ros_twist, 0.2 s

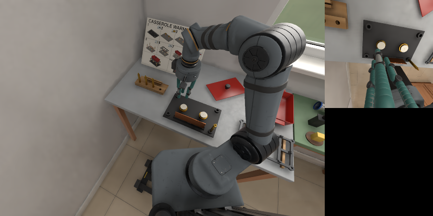R 436 28 951, -1 0 -100, 37 -93 0, 31. Base. Head -4 58. Camera 9 164 1516, 53 -4 -85, -7 -100 0

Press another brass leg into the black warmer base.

twist: {linear: {x: 0.175, y: 0.157, z: 0.000}, angular: {x: 0.02, y: 0.01, z: -0.09}}
gripper: {position: 0.031}
cmd_vel: {linear: {x: 0.000, y: 0.000}, angular: {z: 0.00}}
head: {pan: 0.00, tilt: 0.00}
